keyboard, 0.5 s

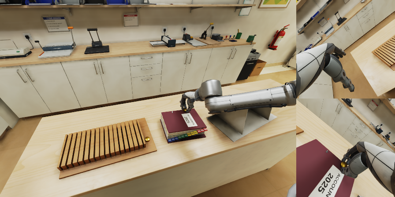R 225 505 543, 0 100 0, -32 1 95, 17, tips 16 34 133, 26 67 135, 6 66 134, -11 47 60. L -566 208 177, 0 100 0, 21 0 -98, 104, tips 9 10 133, 25 -112 135, 6 -113 135, -11 -113 131. Base. Head -12 38. Camera 586, 0 62 79, 100 0 0

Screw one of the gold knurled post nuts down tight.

R> a1 w1 e50 x15 thumb -1 -1 0
